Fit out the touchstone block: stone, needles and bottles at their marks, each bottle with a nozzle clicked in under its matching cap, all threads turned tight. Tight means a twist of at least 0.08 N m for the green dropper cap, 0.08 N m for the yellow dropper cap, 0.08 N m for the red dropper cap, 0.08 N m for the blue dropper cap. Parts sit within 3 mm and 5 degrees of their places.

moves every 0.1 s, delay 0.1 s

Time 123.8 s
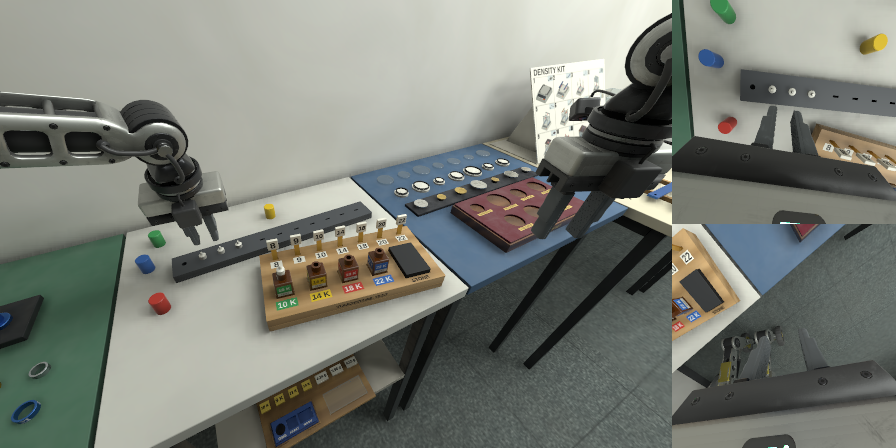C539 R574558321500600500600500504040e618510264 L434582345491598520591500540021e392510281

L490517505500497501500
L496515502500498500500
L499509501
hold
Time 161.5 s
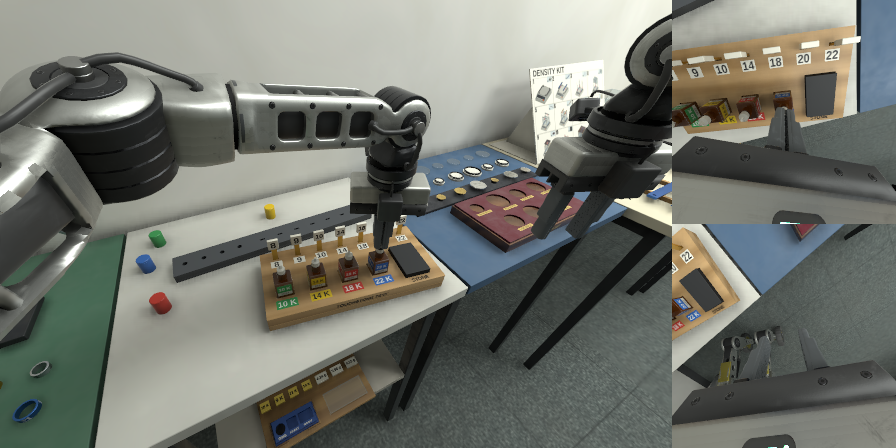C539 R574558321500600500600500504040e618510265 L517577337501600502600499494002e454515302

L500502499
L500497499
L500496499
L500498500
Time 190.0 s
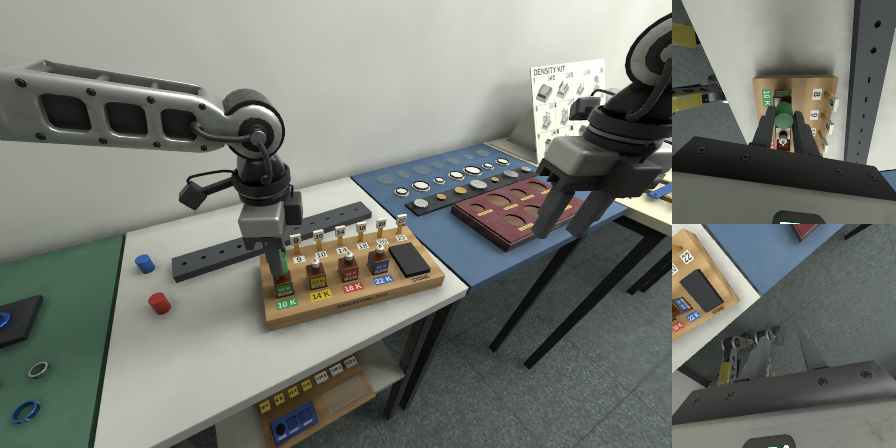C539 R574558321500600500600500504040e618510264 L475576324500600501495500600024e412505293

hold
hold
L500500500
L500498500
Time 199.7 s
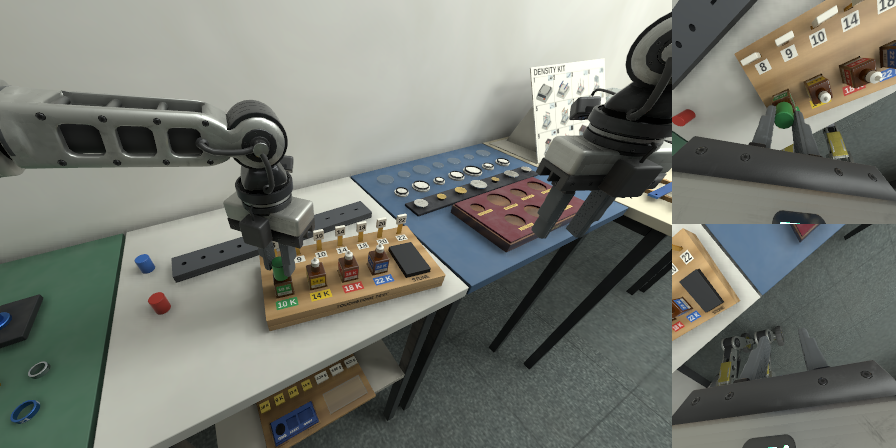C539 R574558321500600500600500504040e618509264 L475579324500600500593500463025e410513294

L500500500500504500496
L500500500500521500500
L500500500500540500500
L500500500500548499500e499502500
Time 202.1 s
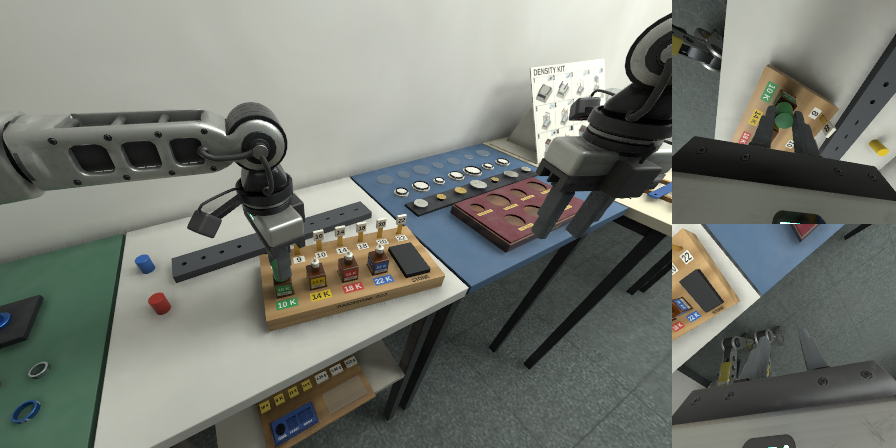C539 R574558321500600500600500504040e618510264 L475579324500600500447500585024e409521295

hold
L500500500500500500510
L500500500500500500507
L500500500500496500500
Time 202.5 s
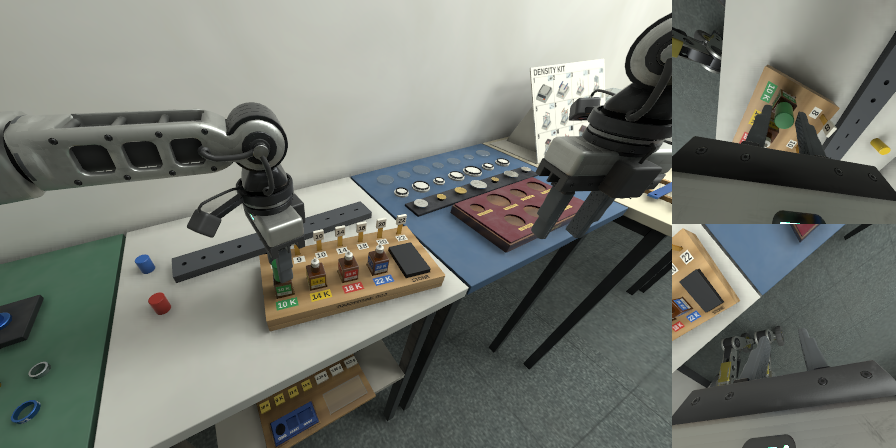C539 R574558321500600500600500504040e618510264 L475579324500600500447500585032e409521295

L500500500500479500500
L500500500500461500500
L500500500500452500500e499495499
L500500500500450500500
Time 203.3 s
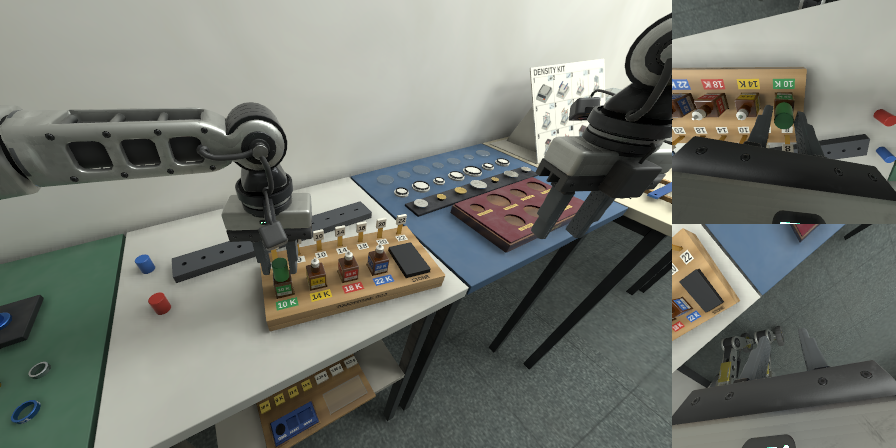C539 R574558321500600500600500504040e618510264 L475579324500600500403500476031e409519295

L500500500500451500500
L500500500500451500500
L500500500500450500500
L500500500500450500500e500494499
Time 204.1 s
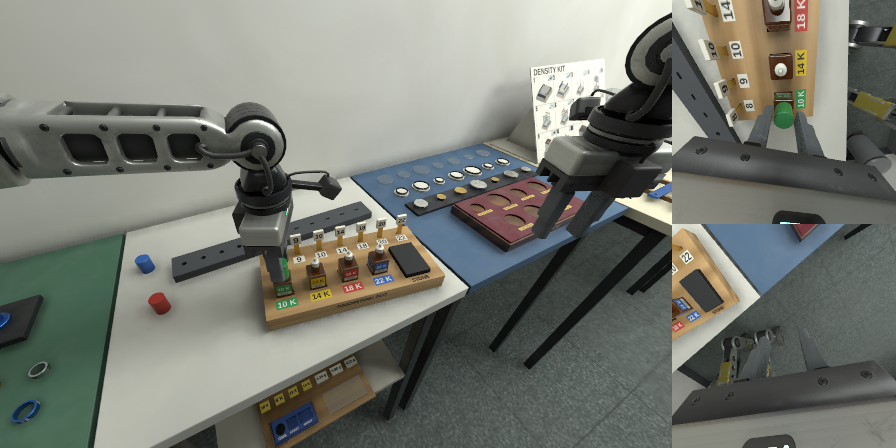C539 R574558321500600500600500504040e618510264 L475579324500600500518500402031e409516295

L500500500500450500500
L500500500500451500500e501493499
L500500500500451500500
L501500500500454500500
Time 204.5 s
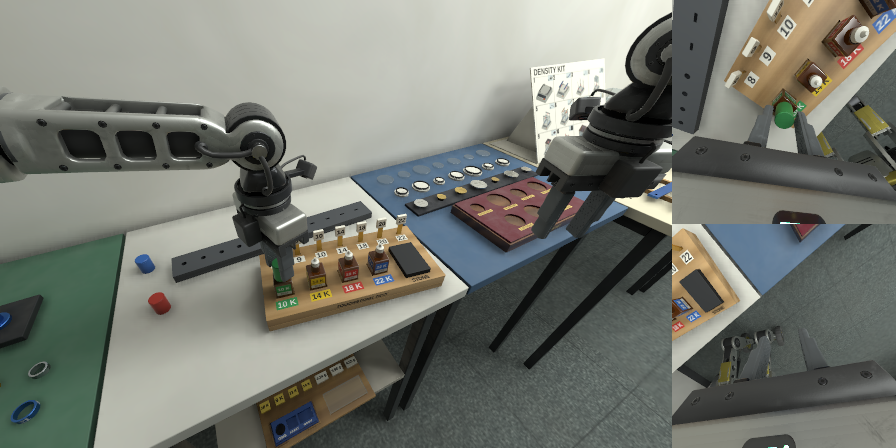C539 R574558321500600500600500504040e618510264 L475579324500600500581500441031e410514294

L500500500500471500500
hold
hold
L500500500500500500490
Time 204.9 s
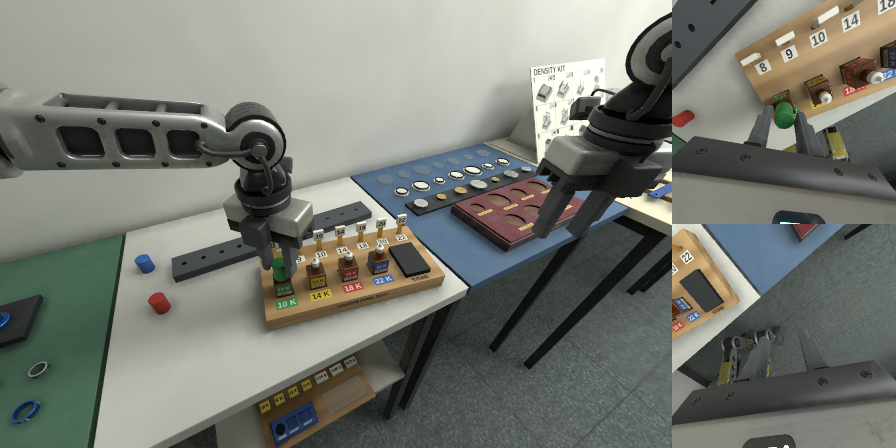C539 R574558321500600500600500504040e618510264 L475579324500600500593500463031e410513294

hold
hold
hold
L500500500500504500496
L500500500500521500500
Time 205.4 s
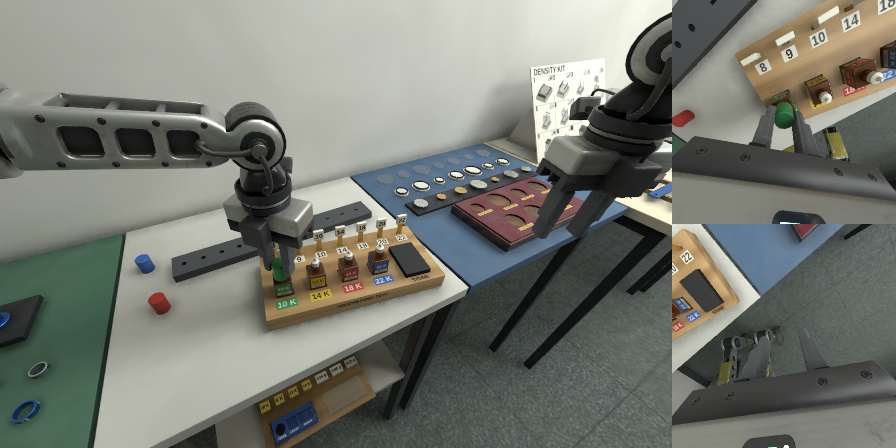C539 R574558321500600500600500504040e618510264 L475579324500600500593500463025e410513294

L500500500500540500500
L500500500500548500500
L500501500500549500500e501502501
L500501500500549500500
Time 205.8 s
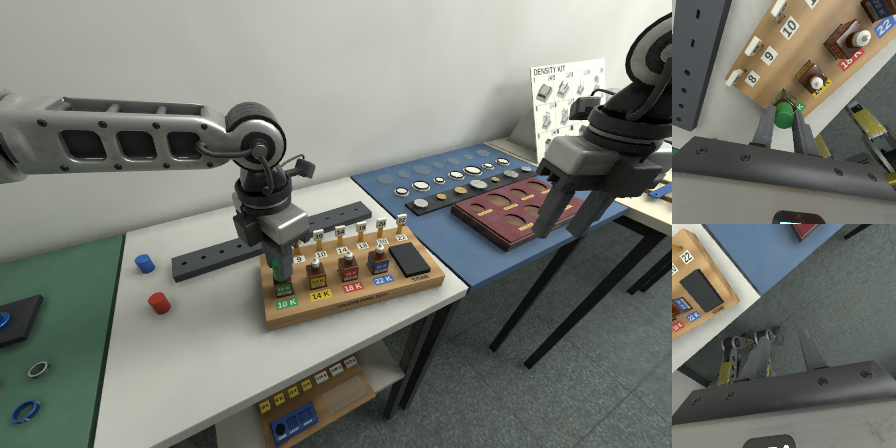C539 R574558321500600500600500504040e618509264 L475579324500600500556500417024e409515295

L500500500500549500500
L500500500500550500500
L500500499500550500500
L500500499500549500500
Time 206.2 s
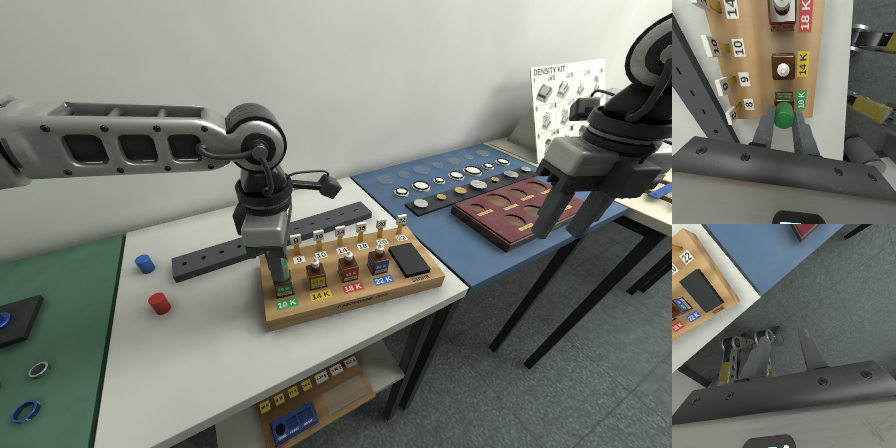C539 R574558321500600500600500504040e618510264 L475580324500600500484500401024e409517295

L500501500500549500500
L500501500499550500500e500500500
L500501500499550500500
L500500499500549501500
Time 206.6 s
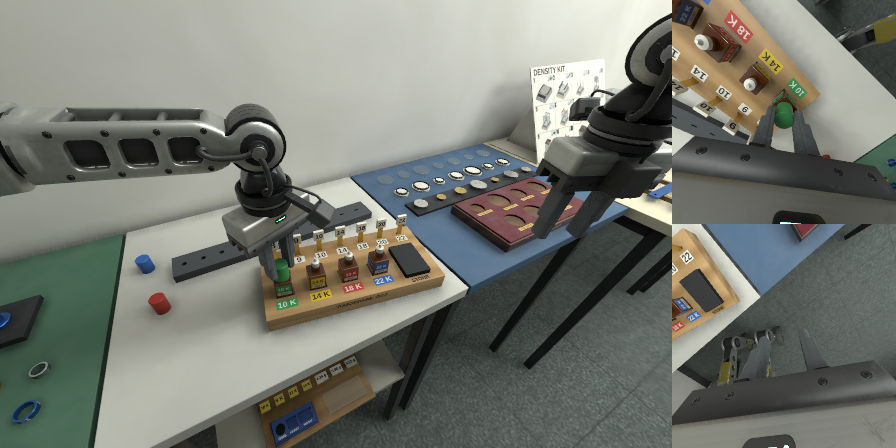C539 R574558321500600500600500504040e618510264 L475580324500600500421500439024e409518295

L500500499500549500500
L500501500500550500500
L500501500500550500500
L500501500500549500500
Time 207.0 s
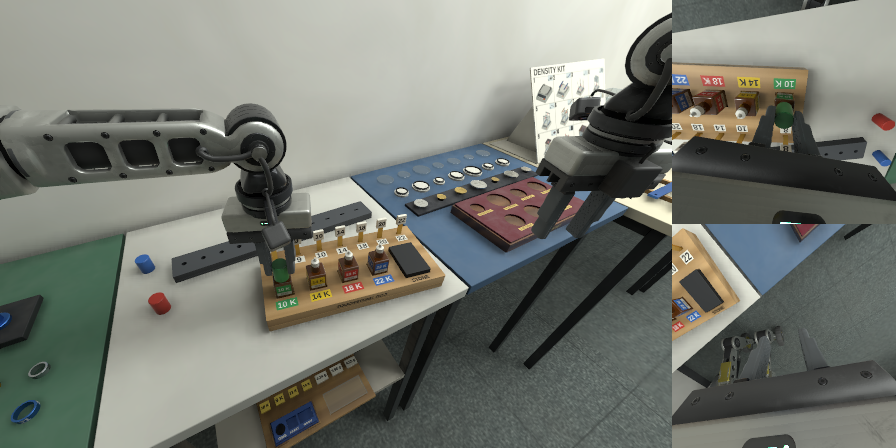C539 R574558321500600500600500504040e618510264 L475580324500600500400500509024e409520295

L500501500500550500500
L500501500500550500500e500500500
L500500500500546500505
L500500500500529500500
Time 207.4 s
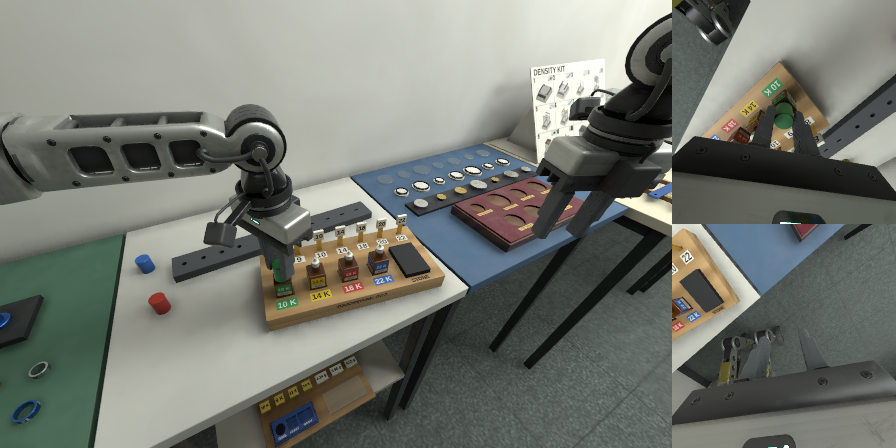C539 R574558321500600500600500504040e618510264 L475580324500600500433500574025e409521295

L500500500500511500500
hold
hold
hold
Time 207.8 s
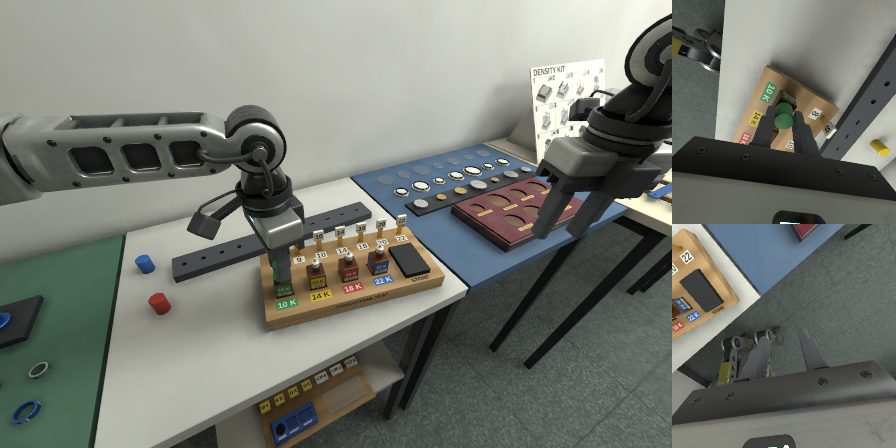C539 R574558321500600500600500504040e618510264 L475580324500600500446500584024e409521295

hold
L500500500500501500510
hold
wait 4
L500490500
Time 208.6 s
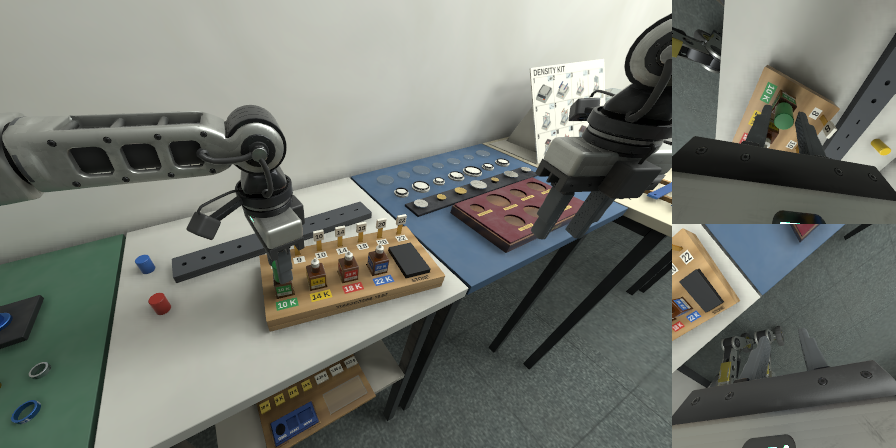C539 R574558321500600500600500504040e618510264 L475580324500600500447500585034e409521295

L500478500500498500500
L499471504501492500500
L498472509501484499500
L496484517502469497500
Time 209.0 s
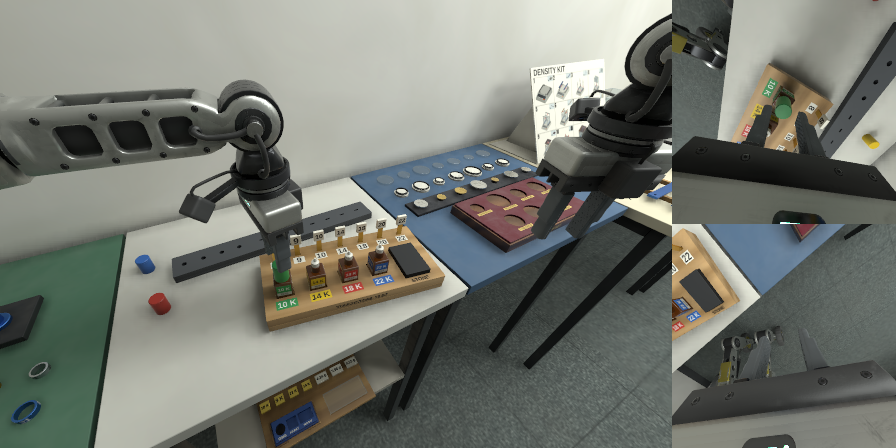C539 R574558321500600500600500504040e618510264 L475570325500600501440499580034e409516294

L493498525504455496500
L491506529504448496500e499498499
L491508530504446496500
L491507530504446496500
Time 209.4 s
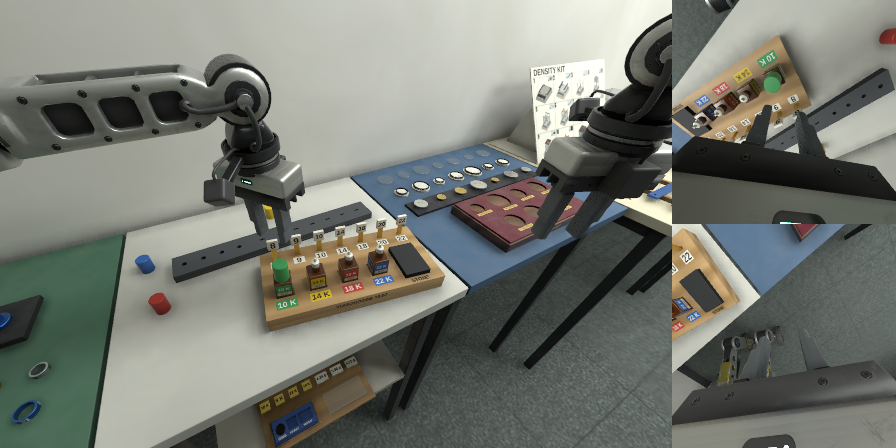C539 R574558321500600500600500504040e618510264 L471569336503600507403501524034e408515294

L491508529504446495500
L491508529504446492500
L491507530504446490500
L491507530504446489500
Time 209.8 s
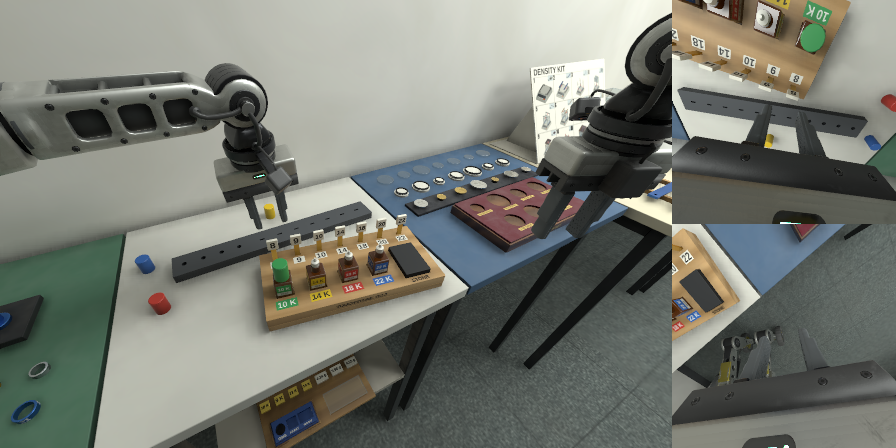C539 R574558321500600500600500504040e618510264 L467573349503599516417511445034e410518295

L492508529504446489500
L492507529504446488500e505504503
L491507530504447487500e506504503
L490508530504448486500e507506504
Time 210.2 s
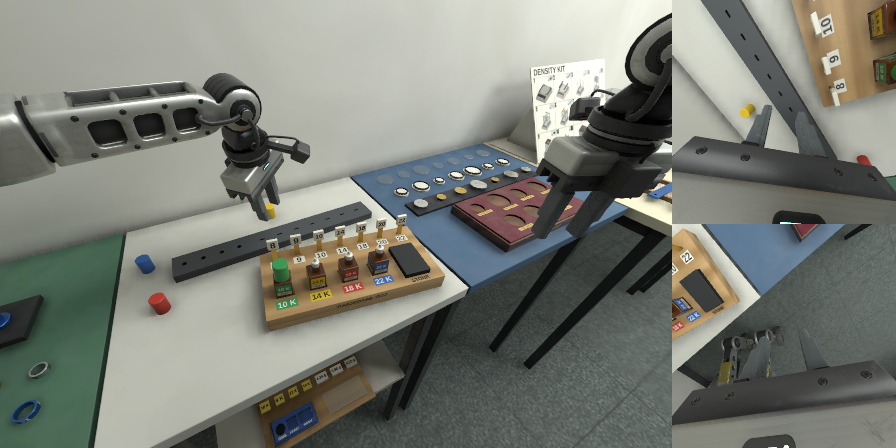C539 R574558321500600500600500504040e618510264 L464576362504597524487525404034e412520297

L491508529503448484500
L492506529503448482500
L492507529503448482500
L491507529504449481500
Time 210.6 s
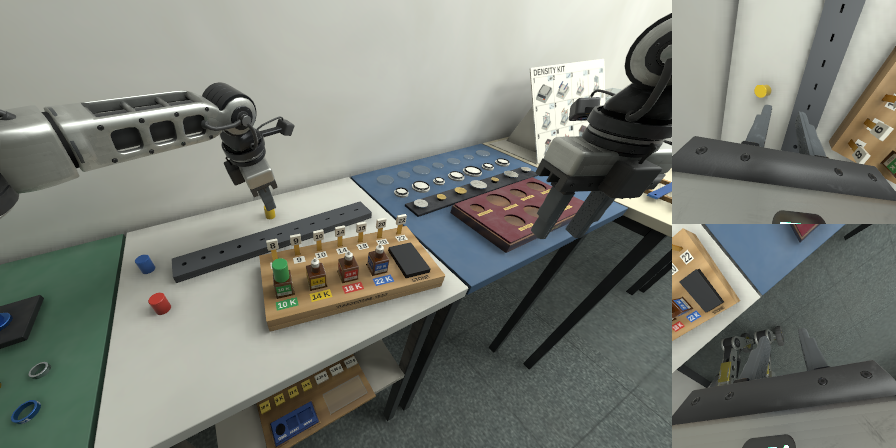C539 R574558321500600500600500504040e618510264 L460579375505594532565521427034e416524299

L491507528504451482500
L493510522503462486500
L496514515502474491500
L497515508501486495500
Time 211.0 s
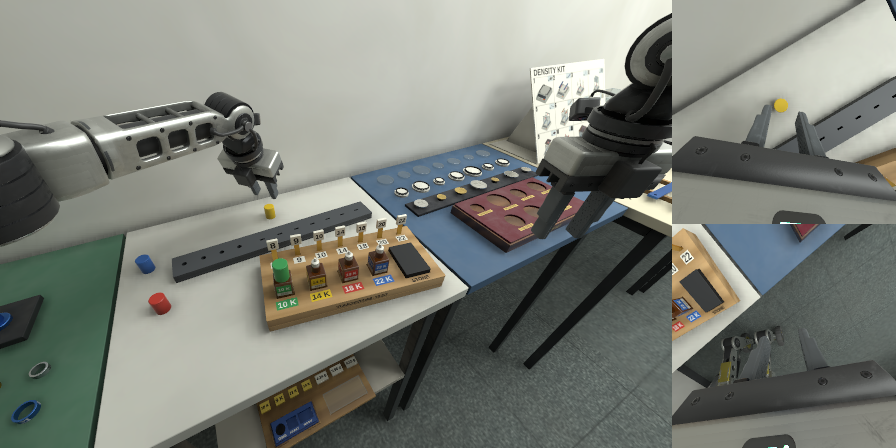C539 R574558321500600500600500504040e618510264 L456584386504592540598503482034e421529300

L499515503500494498500
L499509501
L500503500
hold
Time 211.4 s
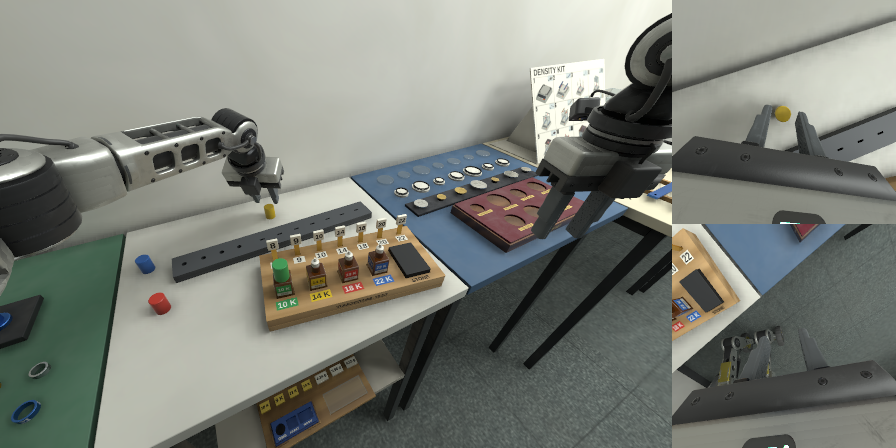C539 R574558321500600500600500504040e618510264 L456588387503591540600500492034e423531301

hold
hold
L500507500
L500514500
L501517500
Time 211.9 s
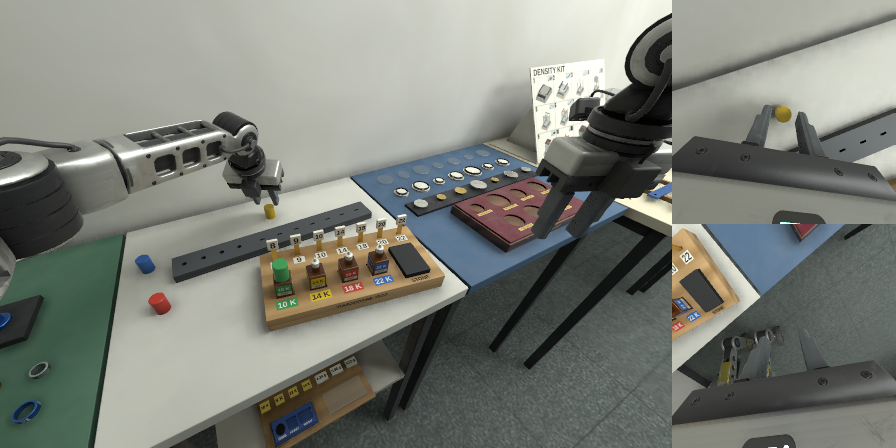C539 R574558321500600500600500504040e618510264 L456592387503591540600500492034e423532301

L500514501
L500508500
L500502500
L500500500
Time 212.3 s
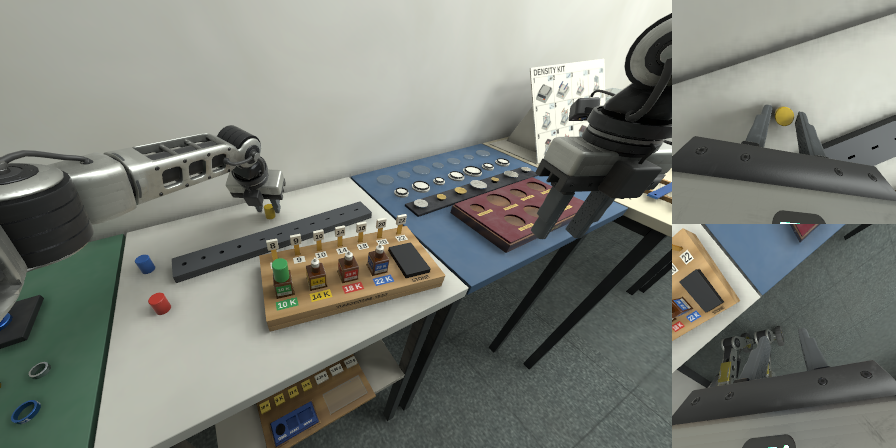C539 R574558321500600500600500504040e618510264 L456595387503591540600500492034e424534301

L500500500500500500487
hold
hold
hold
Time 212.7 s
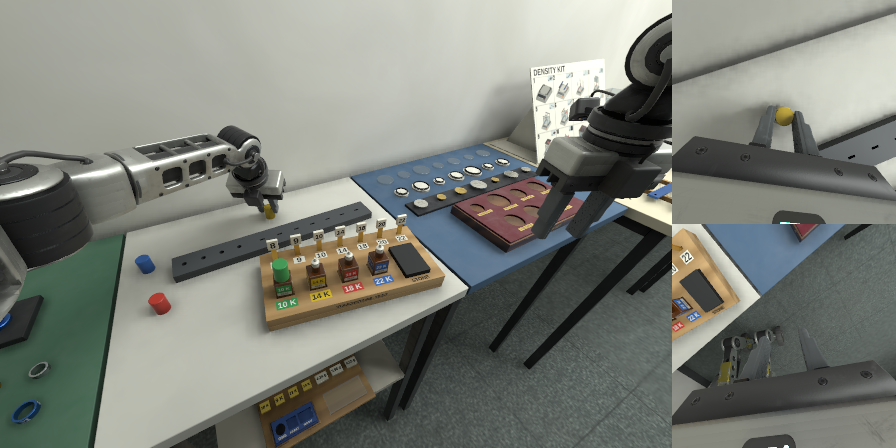C539 R574558321500600500600500504040e618510264 L456596387503591540600500492024e424534301

hold
L500500500500500500496
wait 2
L500491500
L501481498
L503473494
L506470488
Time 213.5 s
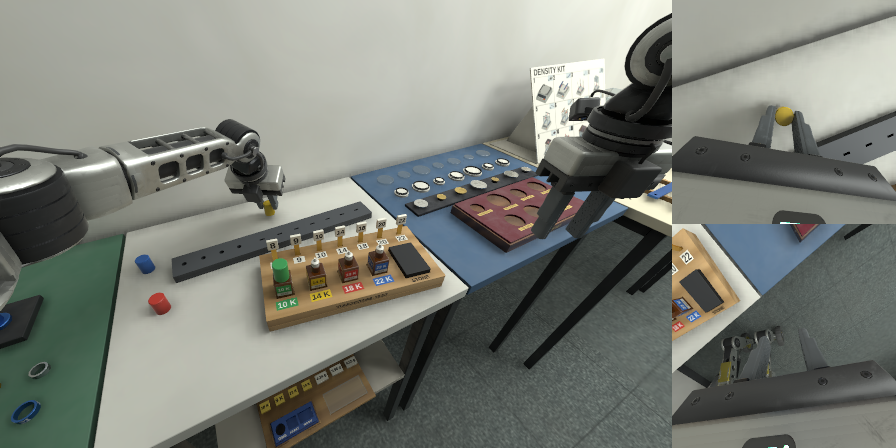C539 R574558321500600500600500504040e618510264 L456590387503591540600500492024e421531300

L511472479
L517478470
L520485464
L522488460e486485493
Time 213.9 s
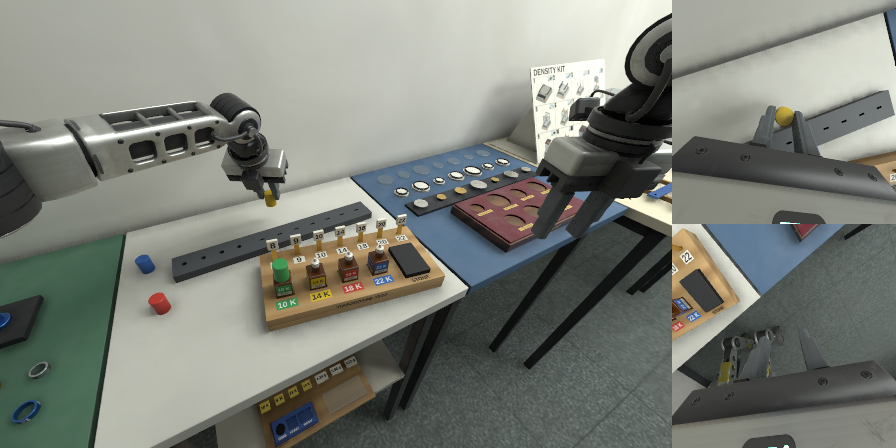C539 R574558321500600500600500504040e618510264 L462579376503591541600500492024e414524298

L523490458500499500500e490484494
L524490458
L524490458
L523489458
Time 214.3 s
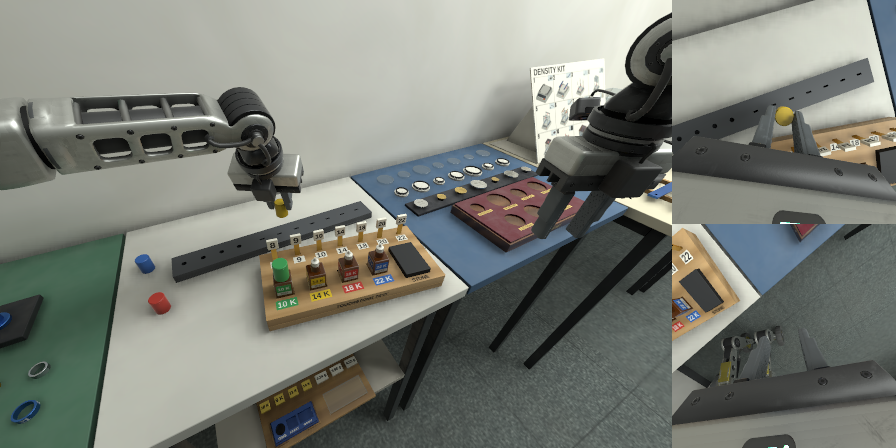C539 R574558321500600500600500504040e618510264 L472574358503591541600500492024e411517296

L523490458499499500500
L524490458
L524491459
L522492462
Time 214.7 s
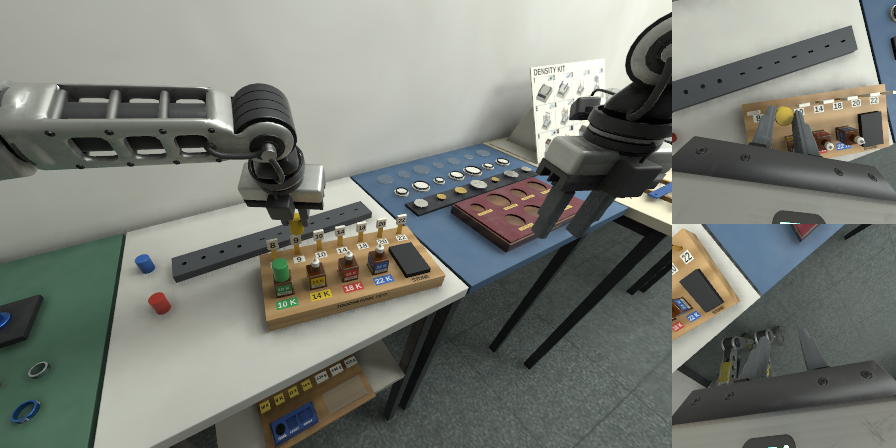C539 R574558321500600500600500504040e618510264 L483569339502591541600500494024e413513296

L516499472
L510506483
L505512492
L502513497
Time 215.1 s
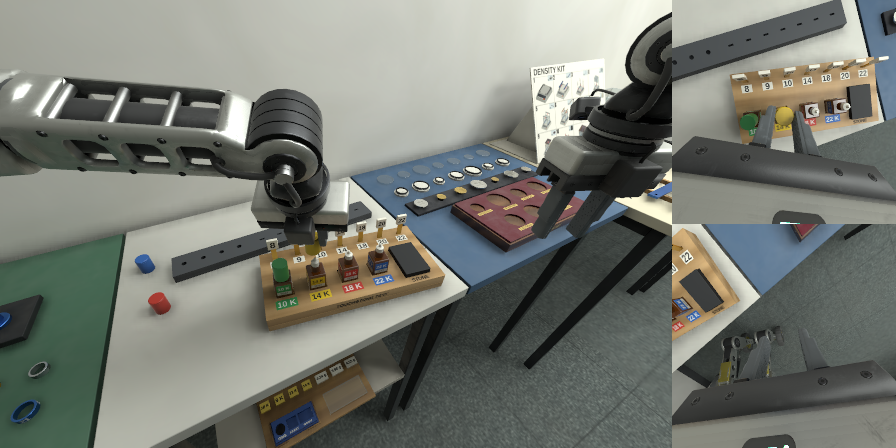C539 R574558321500600500600500504040e618510264 L489570328502591541600501494024e416513297

L501508499
L500503499
L500501500500499500500
hold
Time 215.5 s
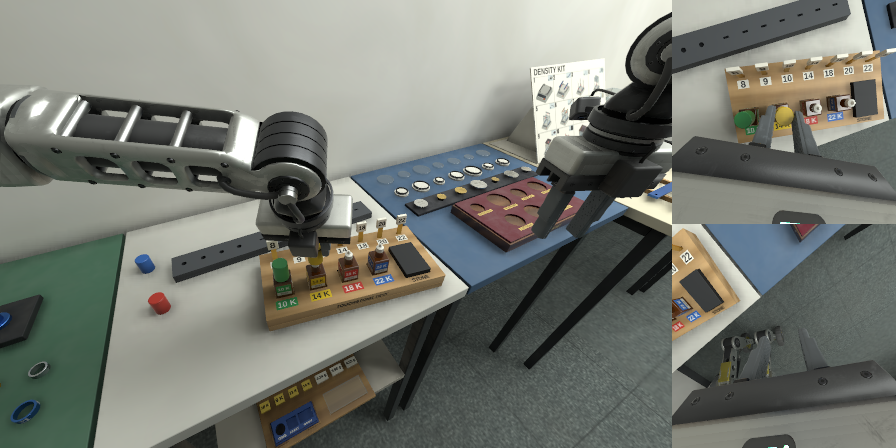C539 R574558321500600500600500504040e618510264 L489573328502591541600500494024e417514297

L500500500500500500500
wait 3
L499500501
L499501502e499496499
L499504502e501499500
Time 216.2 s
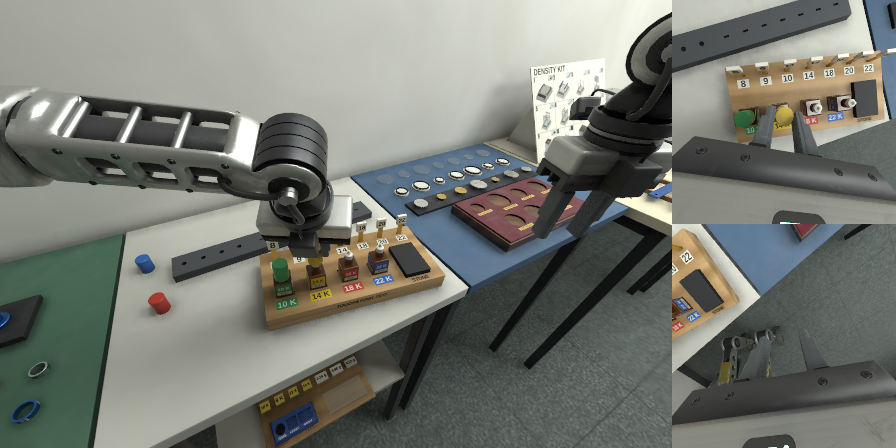C539 R574558321500600500600500504040e618510264 L489573328502591541600500494024e416514297

L500506500e501503501
L500507499e500504501
L500506500e501504501
L500504500e499501500
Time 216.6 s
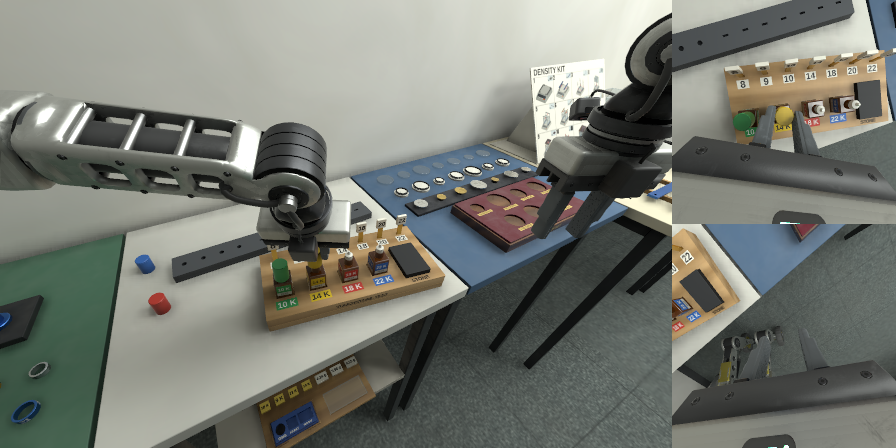C539 R574558321500600500600500504040e618510264 L489575328502591541600500494024e417515298

hold
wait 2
L500500500
L500498500
L500497500
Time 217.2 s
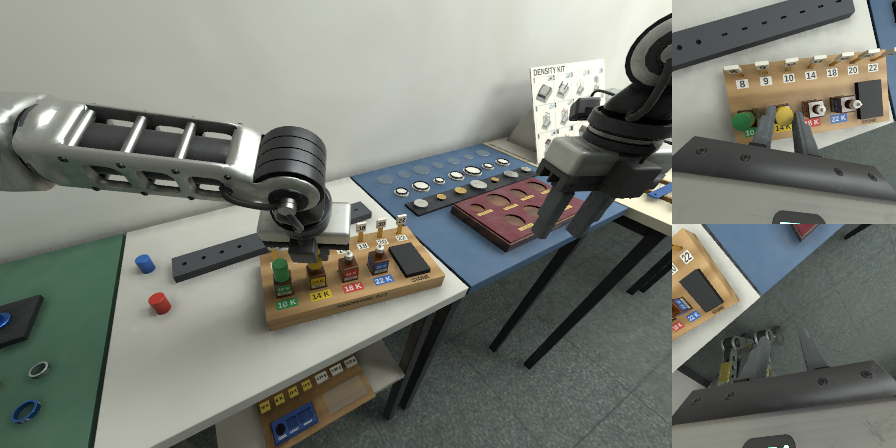C539 R574558321500600500600500504040e618510264 L489575328502591541600500494024e417515297

hold
hold
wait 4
L500503500
L500505500
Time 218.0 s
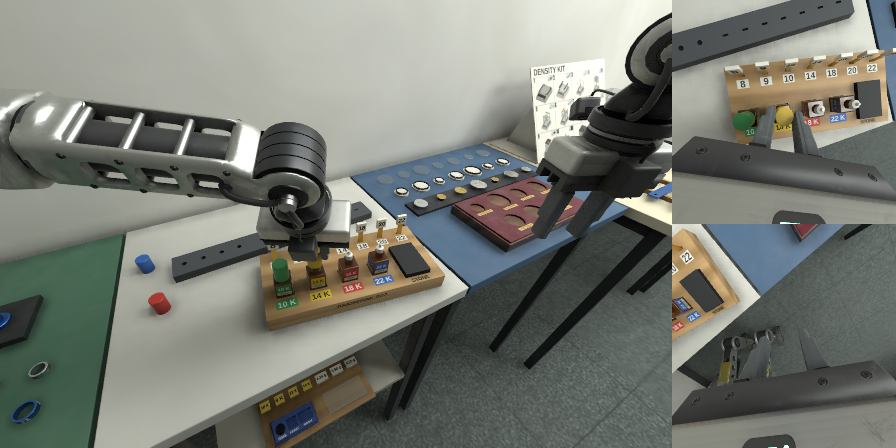C539 R574558321500600500600500504040e618510264 L489575328502591541600500494024e417515298

L501504500
hold
L500503500
hold
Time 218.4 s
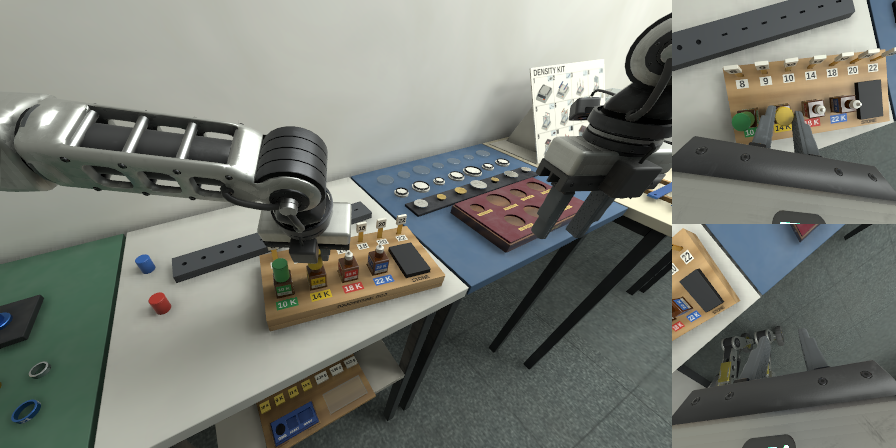C539 R574558321500600500600500504040e618510264 L489575328502591541600500494024e417515298

hold
L500500500
L500498500
L500497500
hold
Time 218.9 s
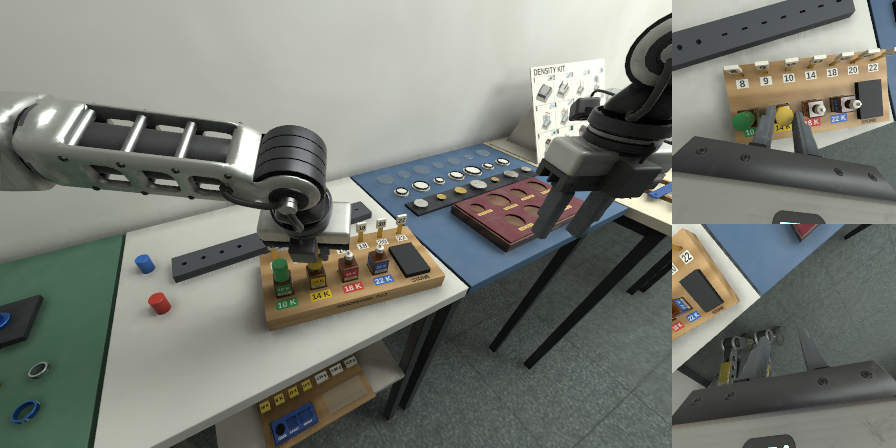C539 R574558321500600500600500504040e618510264 L489575328502591541600500494024e417515297

hold
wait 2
L501500500
hold
L500503499
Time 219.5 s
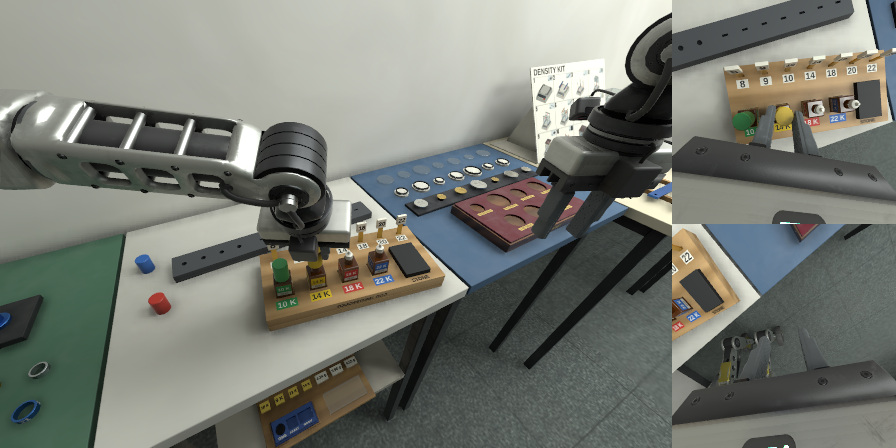C539 R574558321500600500600500504040e618510264 L489575328502591541600500494024e417515298

L500505499
L500504500
hold
hold
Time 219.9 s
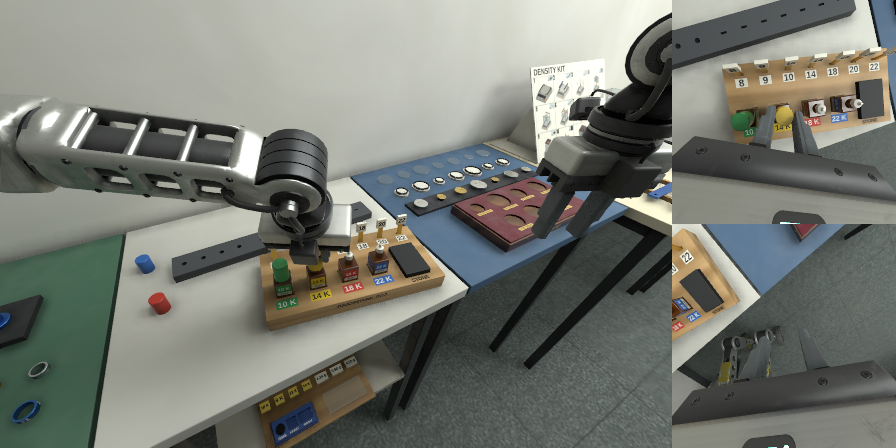C539 R574558321500600500600500504040e618510264 L489576328502591541600500494024e417515298

hold
L500502500
L500503500
L500503500
hold
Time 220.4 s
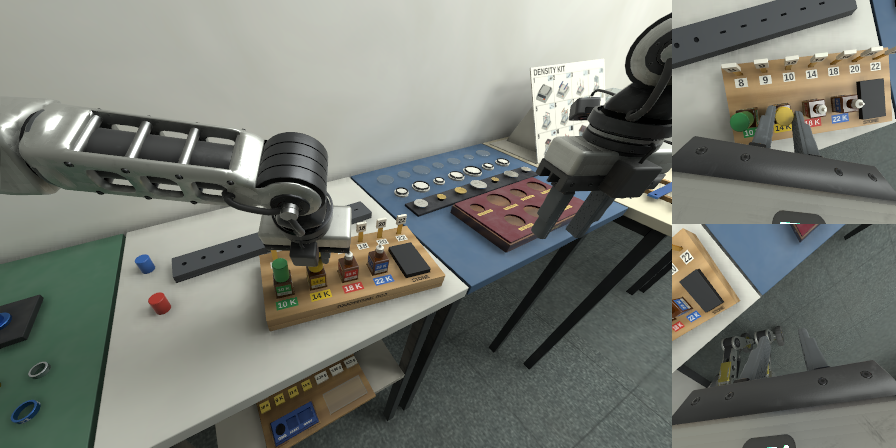C539 R574558321500600500600500504040e618510264 L489577328502591541600500494024e417516298

hold
L500501500500500500510
hold
hold
hold
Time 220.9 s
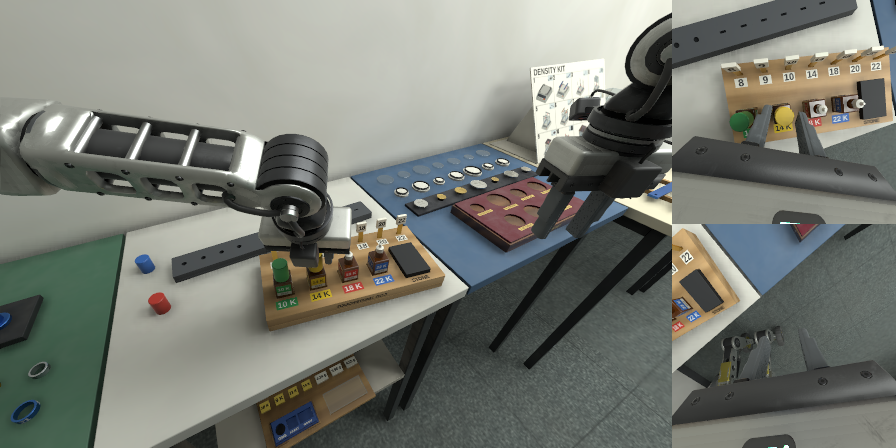C539 R574558321500600500600500504040e618510264 L489577328502591541600500494034e417516298

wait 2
L500500500497500500500
L500501500494500500500
L500501500490500500500
L500501500487500501500
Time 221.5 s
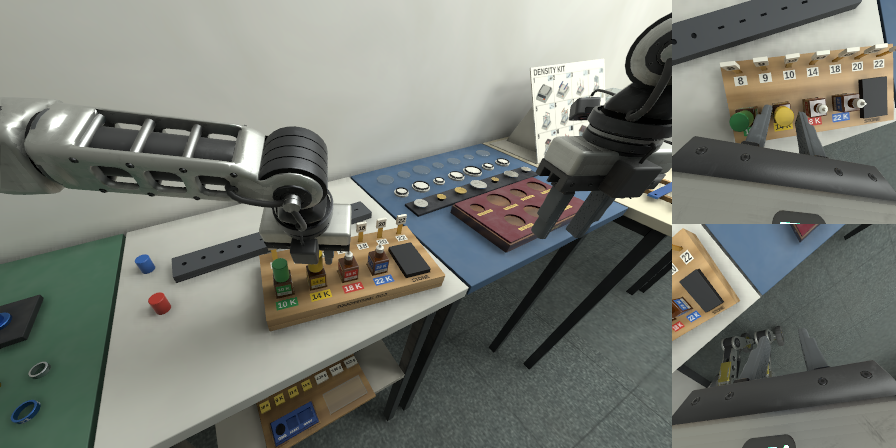C539 R574558321500600500600500504040e618510264 L489577328502595533600500494034e417517298

L500501500485500501500
L500501500485500501500
L500501499486500501500
L500500499487500500500
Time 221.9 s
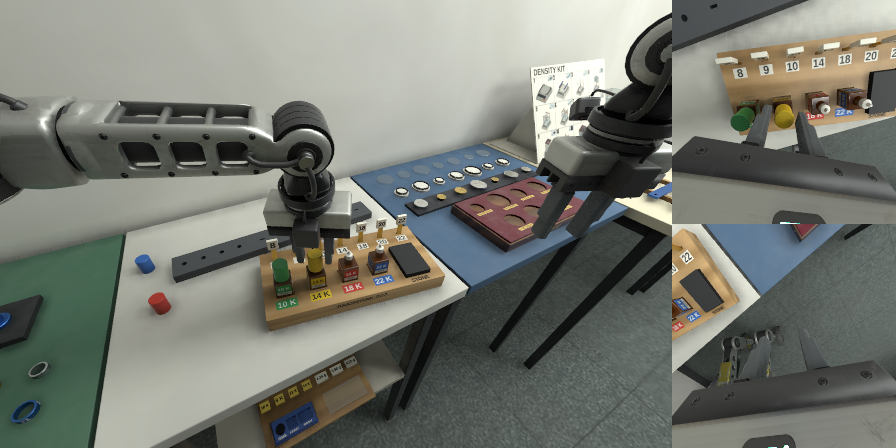C539 R574558321500600500600500504040e618510264 L489578328500599511600500494034e420518299

L500500500490500500500
L500501500494500501500
hold
L500500500499500500500
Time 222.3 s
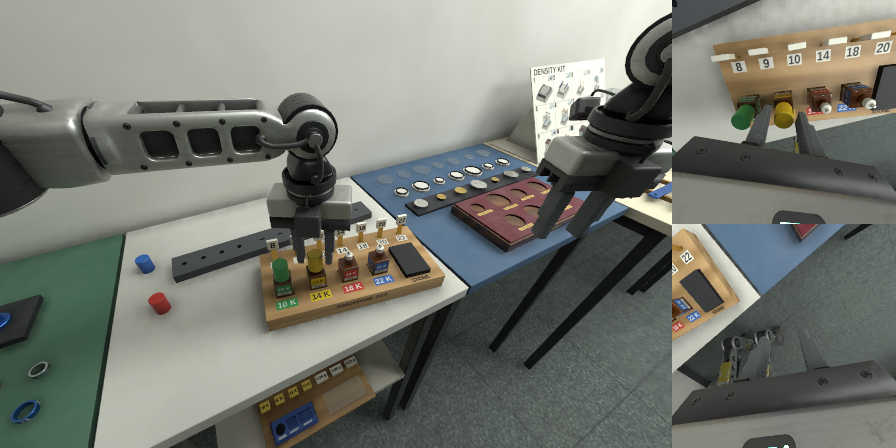C539 R574558321500600500600500504040e618510264 L489578328500600500600500494034e422520300

hold
hold
hold
L500500500501482500497
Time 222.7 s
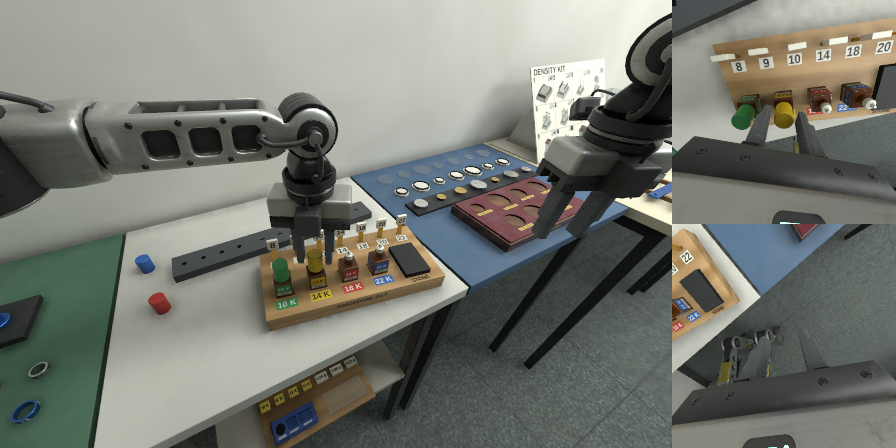C539 R574558321500600500600500504040e618510264 L489578328500600500600500494034e422520300

L500500500501467500500
L500500500500476500490
hold
hold
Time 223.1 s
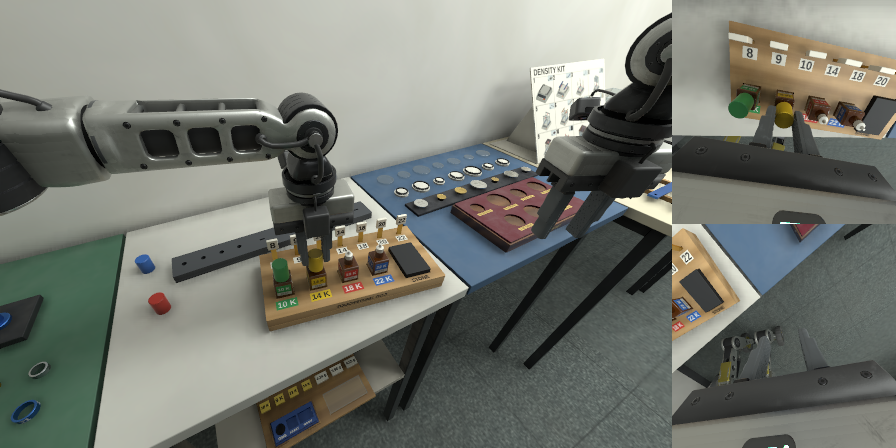C539 R574558321500600500600500504040e618510264 L489578328500600500597500526024e422519300

L499500500500504500500
L499500500500522500496
L500500500500542500500
L500500500500551501500
